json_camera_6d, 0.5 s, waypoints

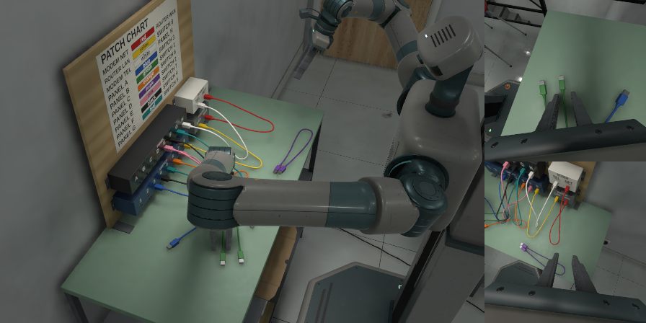R 189 -305 1524, -39 66 64, 9 -66 74, 34. L -60 238 1278, 0 94 35, -100 1 -5, 30. Base. Camera 1054, 2 -74 -67
{"right": {"position": [0.189, -0.305, 1.524], "rotation": [-0.915, -0.349, -0.201, 0.090, -0.664, 0.742], "gripper": 0.034}, "left": {"position": [-0.060, 0.238, 1.278], "rotation": [0.052, 0.348, -0.936, -0.999, 0.014, -0.051], "gripper": 0.030}, "base": [0.000, 0.000, 0.000]}

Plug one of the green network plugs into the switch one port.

{"right": {"position": [0.189, -0.305, 1.524], "rotation": [-0.915, -0.348, -0.201, 0.090, -0.664, 0.742], "gripper": 0.034}, "left": {"position": [-0.059, 0.240, 1.276], "rotation": [0.036, 0.348, -0.937, -0.999, 0.004, -0.037], "gripper": 0.030}, "base": [0.000, 0.000, 0.000]}
